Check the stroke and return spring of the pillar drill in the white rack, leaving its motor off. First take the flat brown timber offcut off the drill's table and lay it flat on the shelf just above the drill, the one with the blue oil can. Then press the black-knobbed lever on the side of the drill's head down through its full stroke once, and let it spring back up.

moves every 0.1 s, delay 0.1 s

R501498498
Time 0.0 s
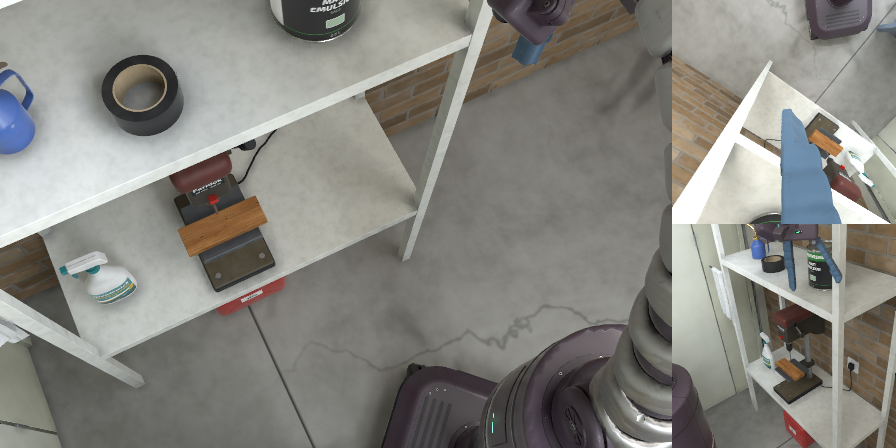C570 R563726394500600500468500405116e577637338

R501500498
R501502498e500504501
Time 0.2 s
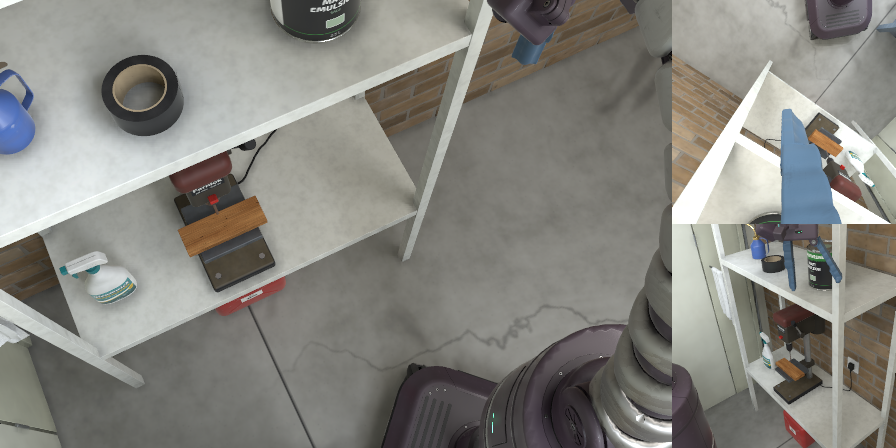C570 R563726394500600500468500405116e577637338

R501506498e500508500
R501509498e501512500
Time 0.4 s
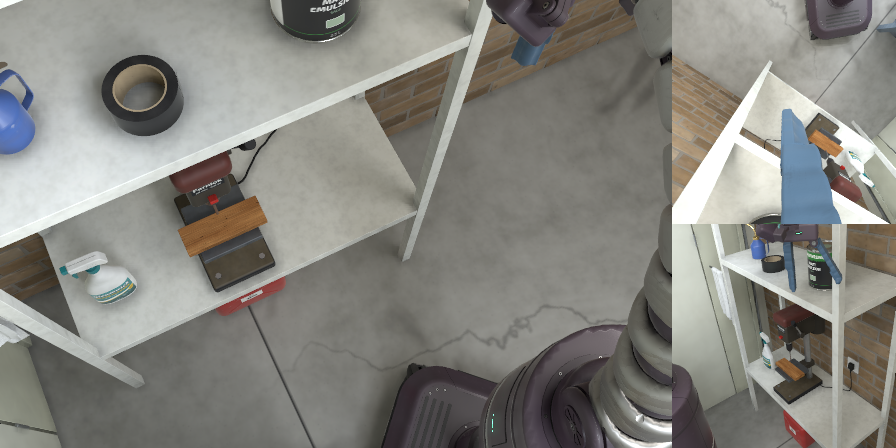C570 R563727394500600500468500405116e577637338

R501512498e501515501
R501516498e500518501
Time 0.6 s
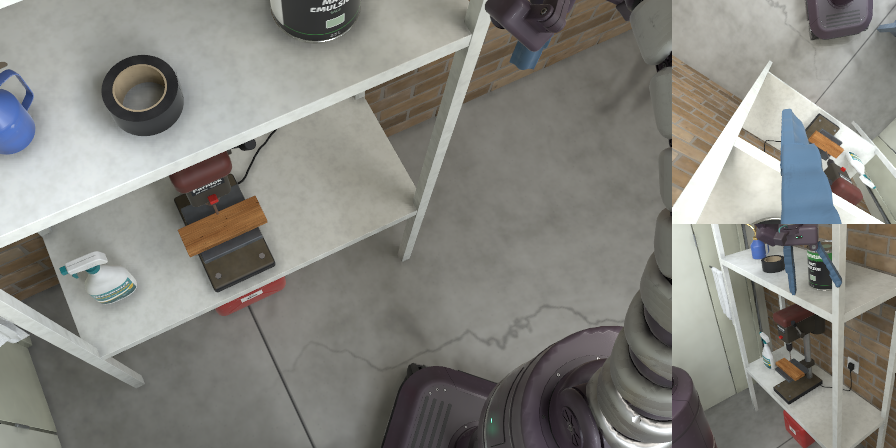C570 R563730394500600500468500405116e577640338

R501519498e500520501
R501522499e500521501
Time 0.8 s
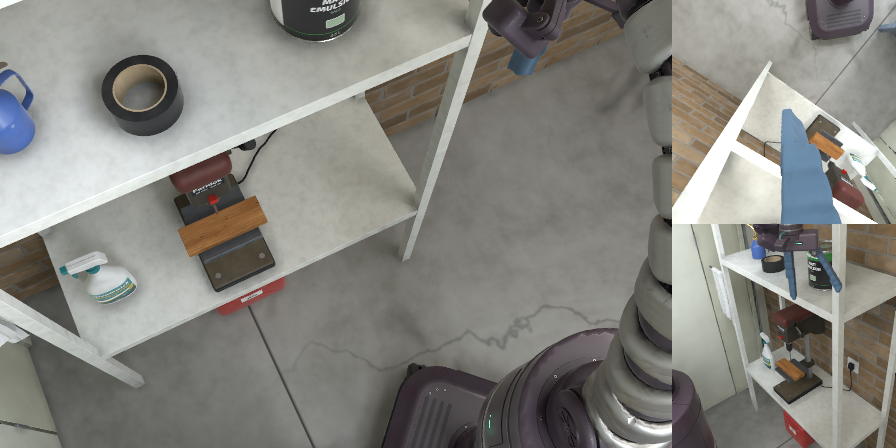C570 R563735394500600500468500405116e577644338

R501523499e500521501
R501520498e500520500
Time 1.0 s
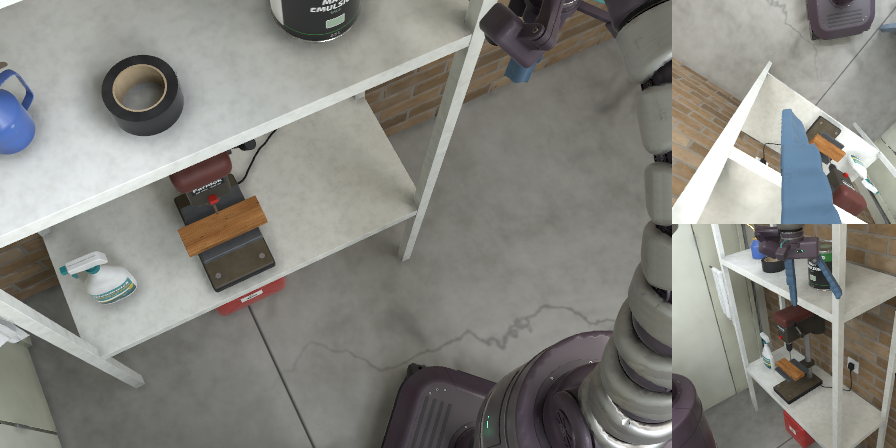C570 R563740394500600500468500405116e577648338

R501517498e500519500
R501516499e500519500
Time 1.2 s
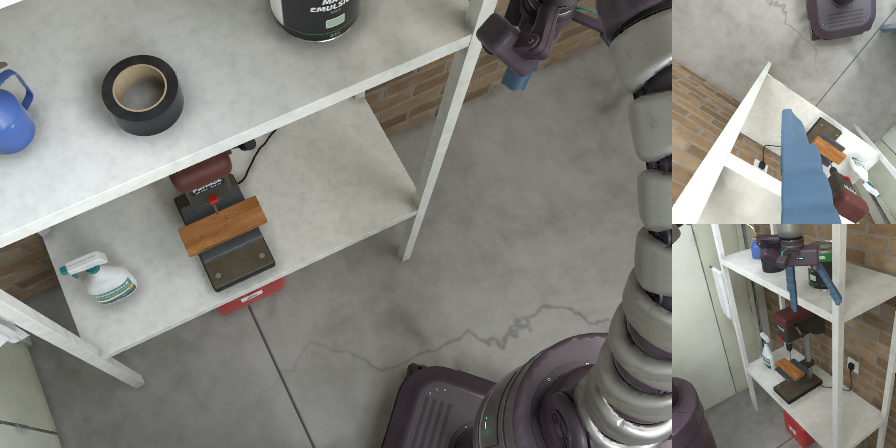C570 R563745394500600500468500405116e577653338

R501516499e501519500
R501517498e501520500
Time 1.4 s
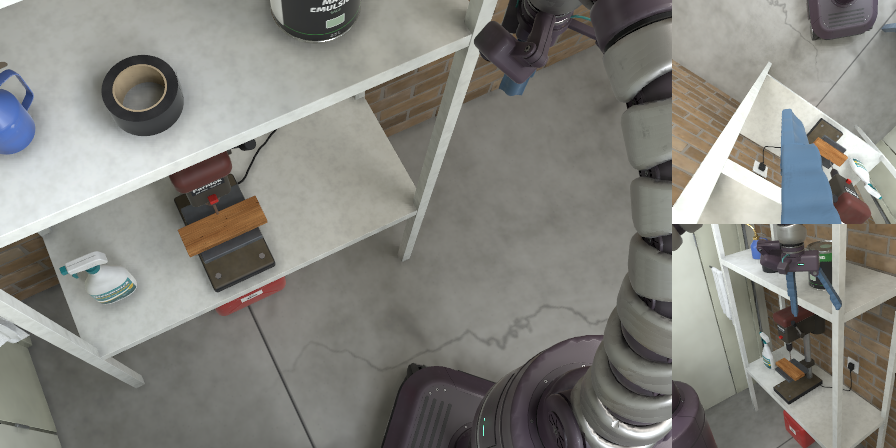C570 R563749394500600500468500405116e577657338

R500519498e500521500
R500518499e500520501
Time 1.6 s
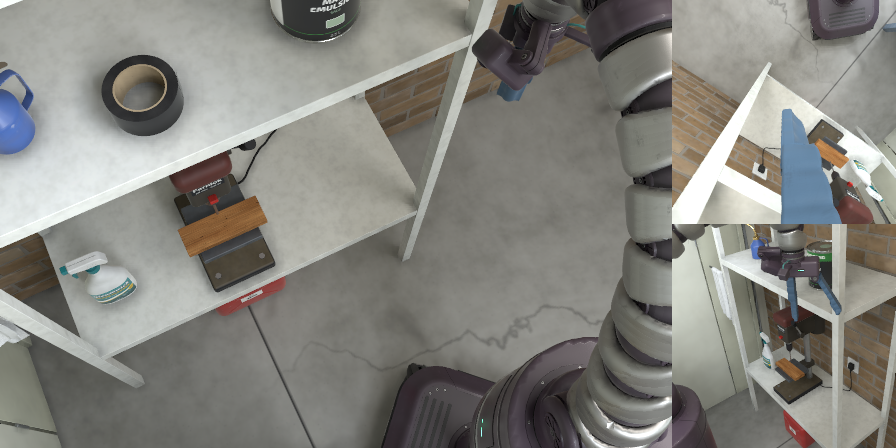C570 R563753394500600500468500405116e577661338

R501516499e500519501
R501518498e500520500
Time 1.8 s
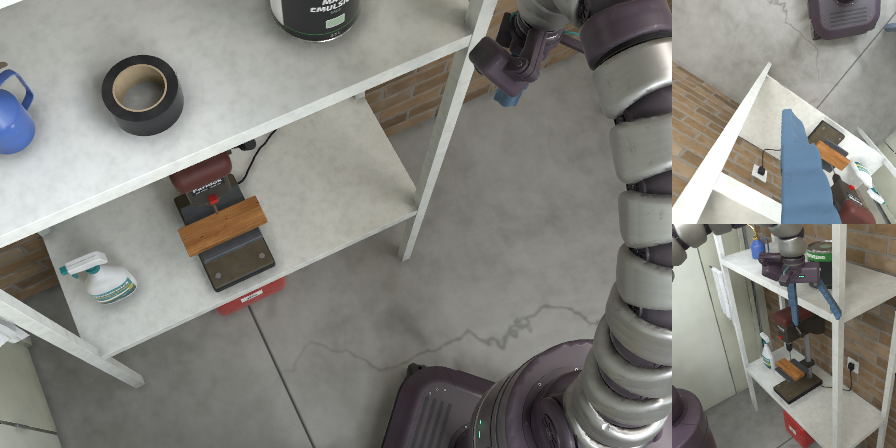C570 R563757394500600500468500405116e577666338

R501519498e500520500
R501519498e500520500
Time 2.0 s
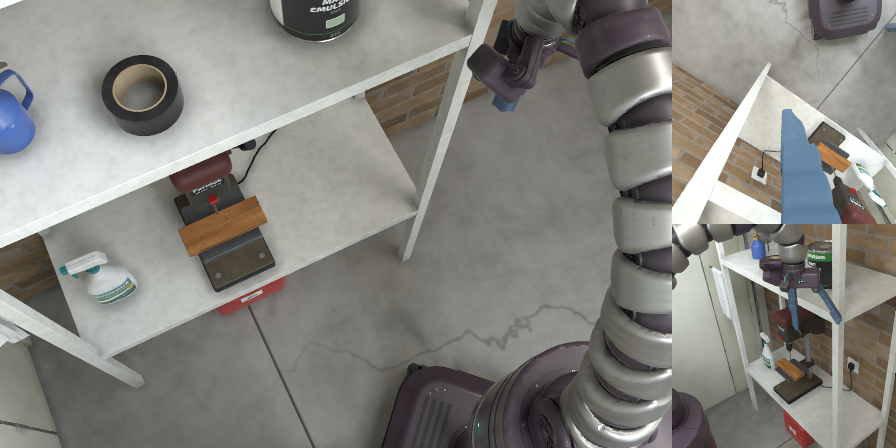C570 R563762394500600500468500405116e577670338

R501517499e501520500
R501517499e501521500
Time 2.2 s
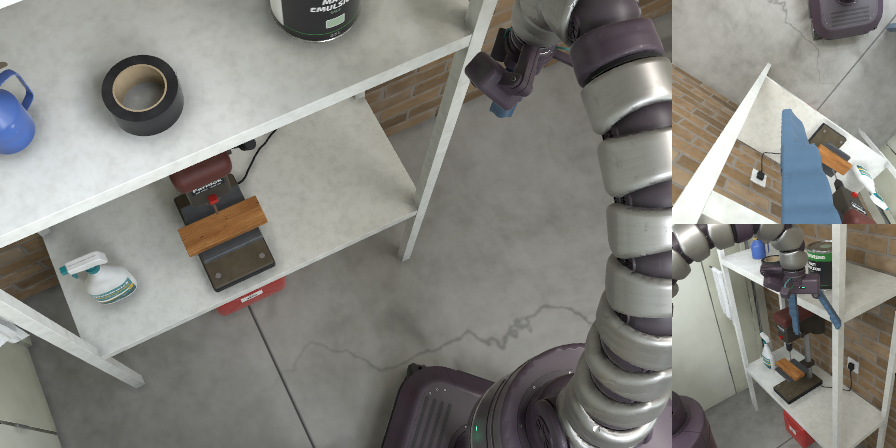C570 R563766394500600500468500405116e577674338

R501519499e500521500
R501520498e500521500
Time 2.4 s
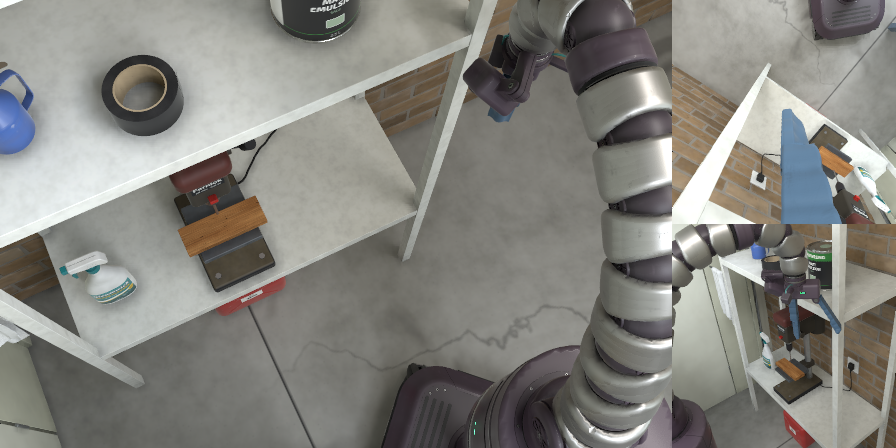C570 R563770394500600500468500405116e577679338

R501518498e500520500
R500516499e500520500
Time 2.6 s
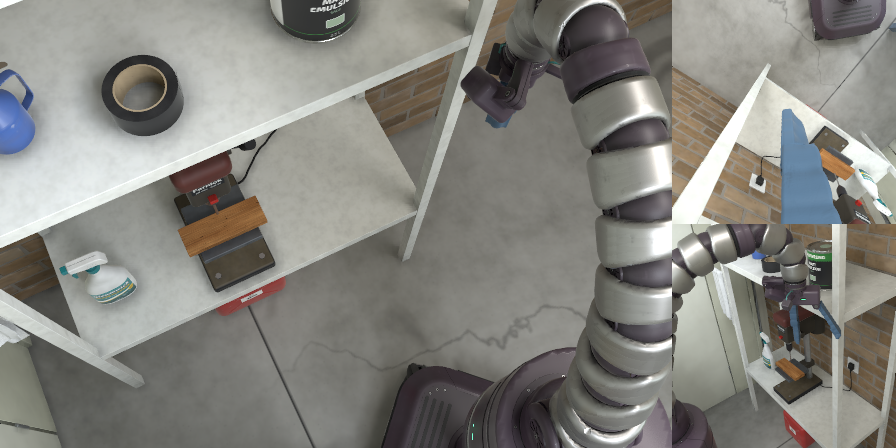C570 R563775394500600500468500405116e577683338

R500519499e500521501
R501520498e500521500
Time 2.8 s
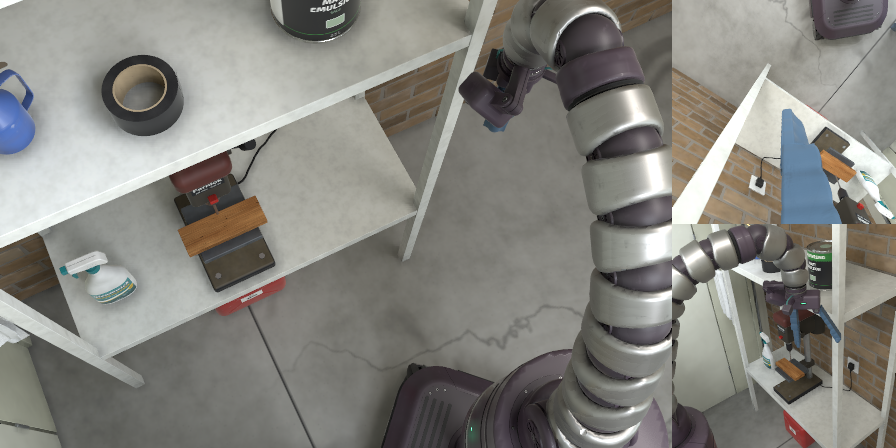C570 R563779394500600500468500405116e577687338

R501519498e501520500
R501517498e501520500
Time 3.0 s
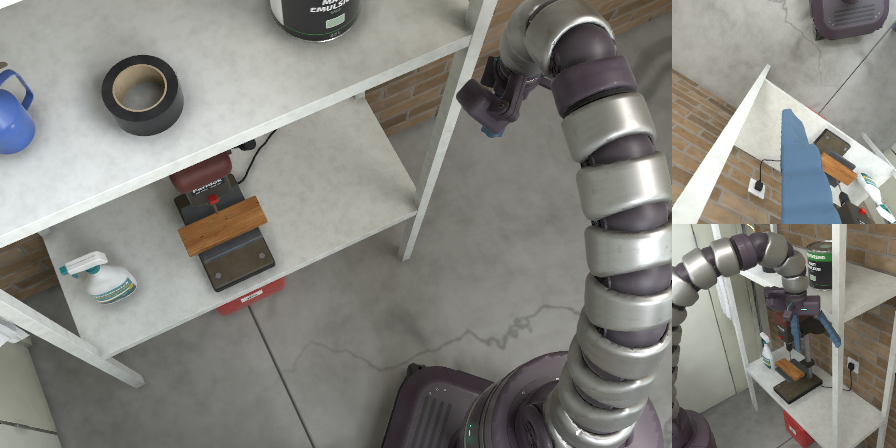C570 R563784394500600500468500405116e577692338

R501518499e500521500
R501519499e500521501
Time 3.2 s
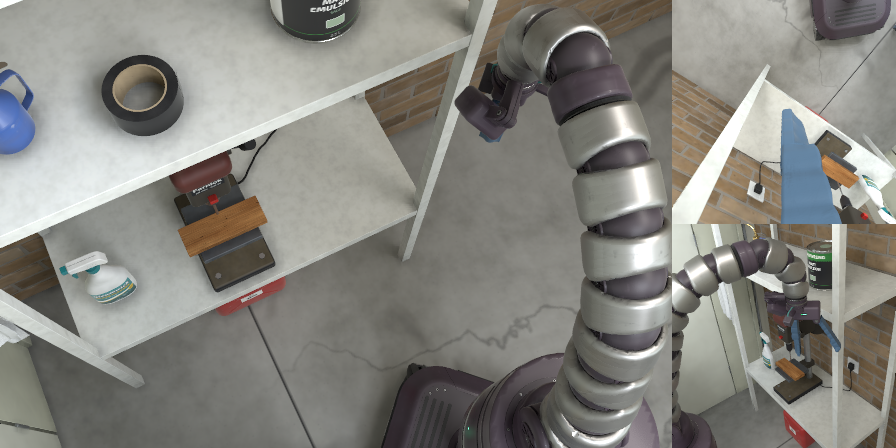C570 R563788394500600500468500405116e577696338

R501519499e500521501
R500519498e500521500
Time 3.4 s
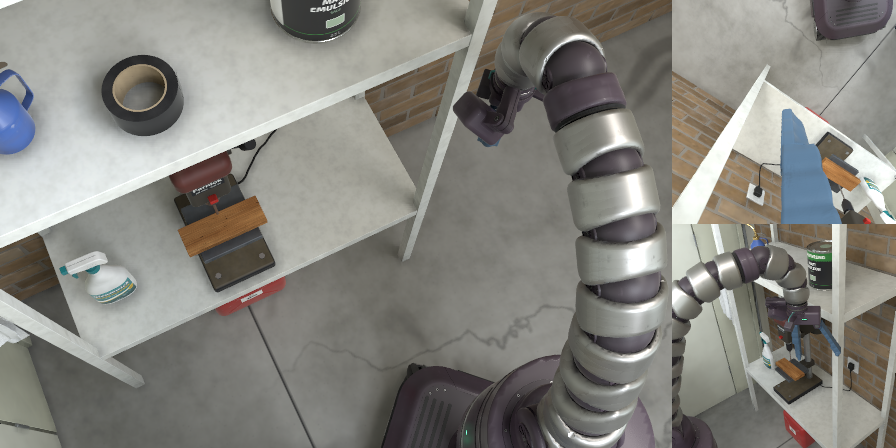C570 R563793394500600500468500405116e577701338

R500519498e500521500
R501519499e500521500
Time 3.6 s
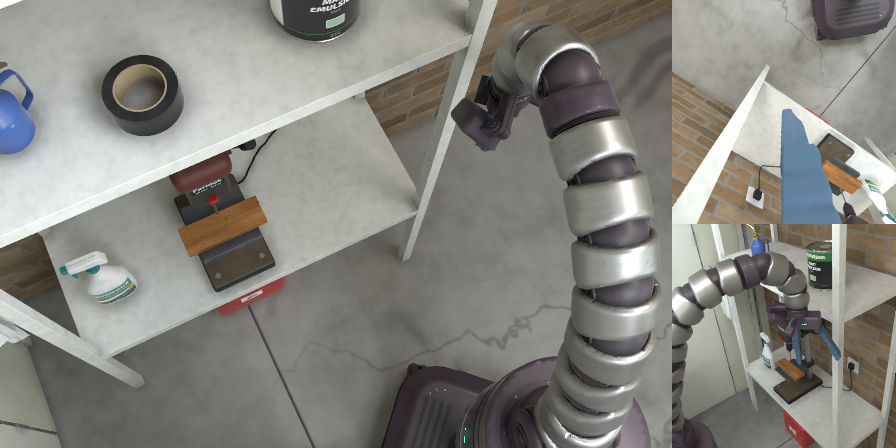C570 R563798394500600500468500405116e577706338

R501518499e500520501
R501518498e501520500
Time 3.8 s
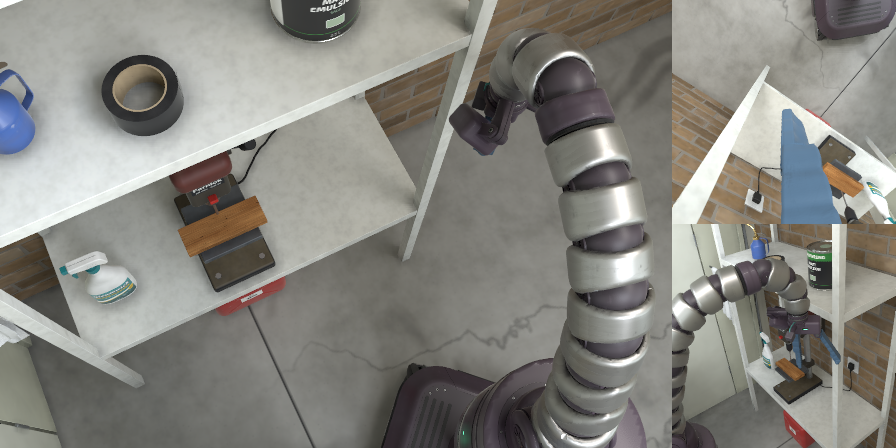C570 R563802394500600500468500405116e577710338

R500517499e500520500
R501518499e500521500
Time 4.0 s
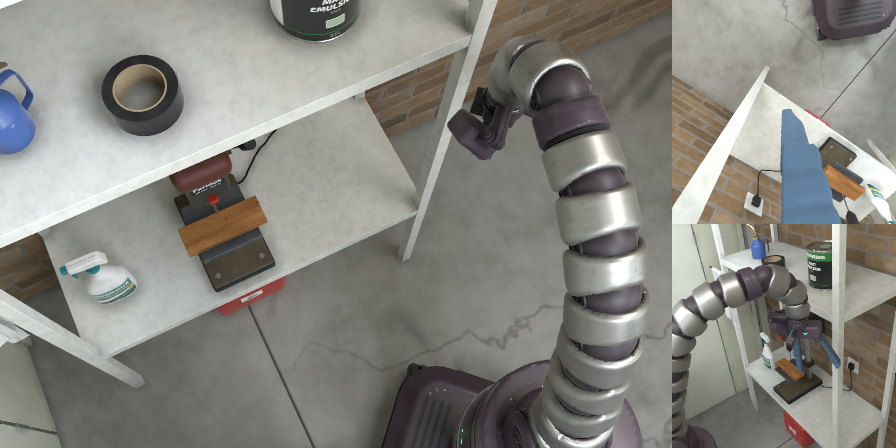C570 R563806394500600500468500405116e577714338

R501516499e500520500
R501513498e501519500
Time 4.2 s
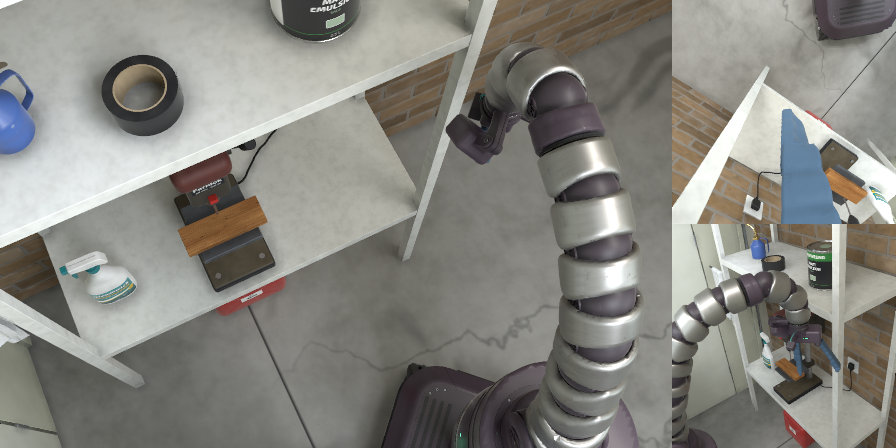C570 R563811394500600500468500405116e577719338

R501509498e500514500
R501506498e500508500
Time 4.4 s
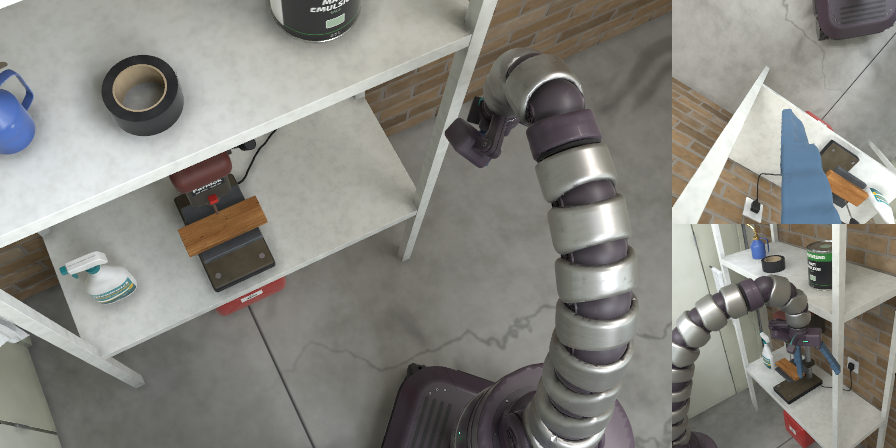C570 R563813394500600500468500405116e577723338

R500503499
R500501499
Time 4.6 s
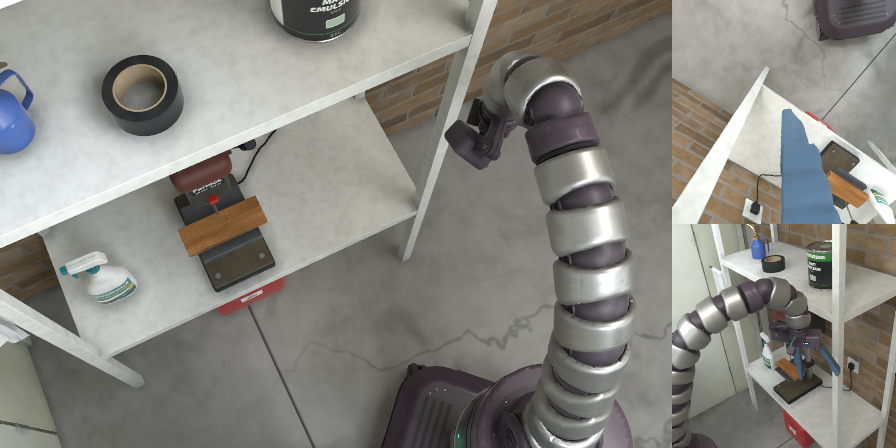C570 R563814394500600500468500405116e577725338

hold
hold
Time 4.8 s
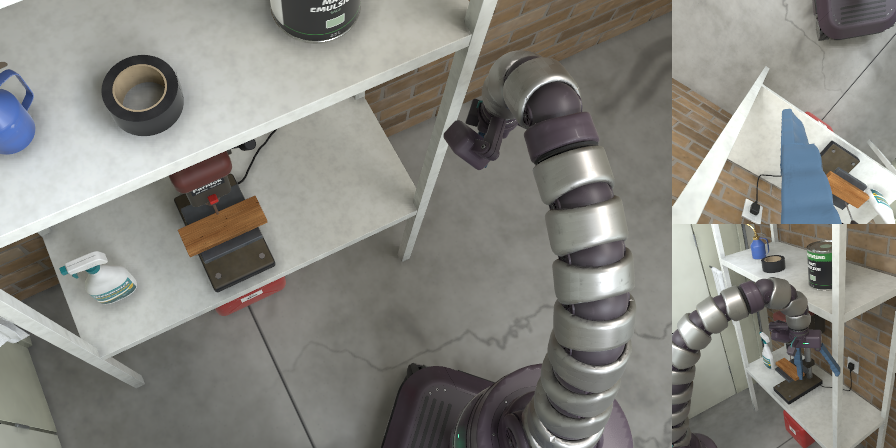C570 R563815394500600500468500405116e577725338

R495501490502501502491
R488504481503501504477
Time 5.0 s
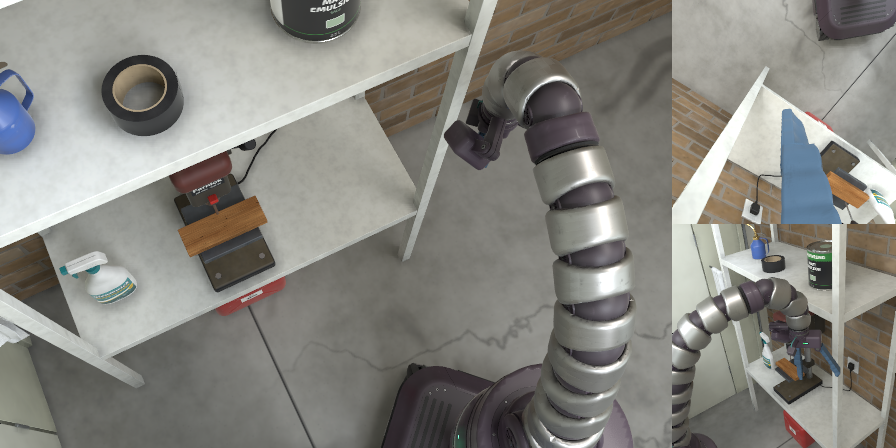C570 R563815394499600500468500405116e577725338

R477508474505502507500
R467515472506503509485
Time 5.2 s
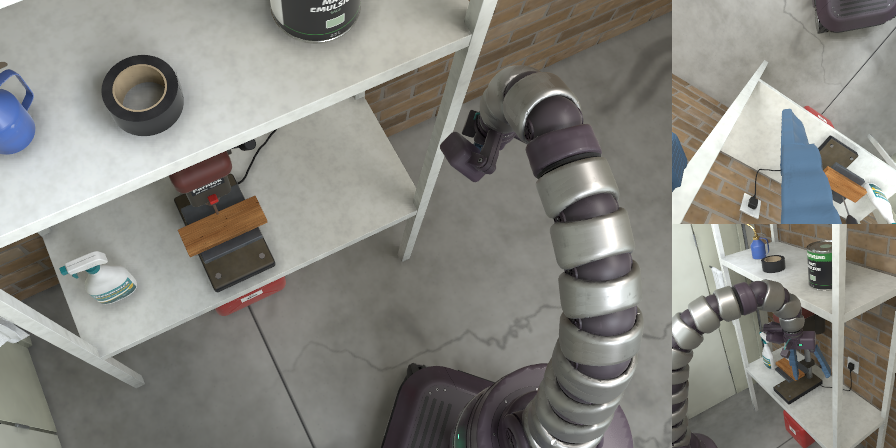C570 R559817389496600504467502406093e578724333

R460519475508503510500
R456522480508503511495
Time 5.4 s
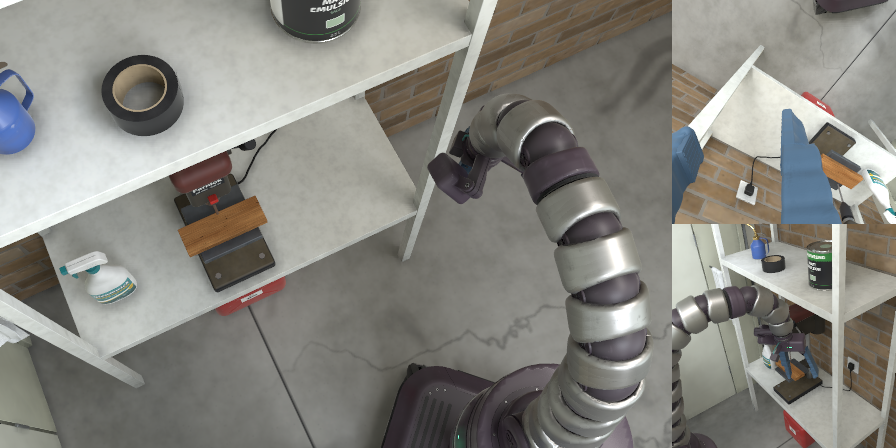C570 R551821383490599509464505407084e577723325

R455523485507503511500
R453525489507503511495
